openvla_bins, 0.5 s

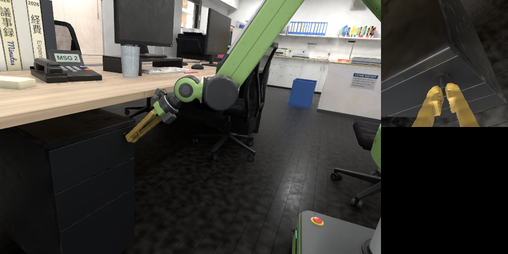R -197 34 781, -74 60 30, 48 16 86, 4. Camera 868, 8 -94 -33

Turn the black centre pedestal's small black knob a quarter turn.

127 128 127 188 145 93 0
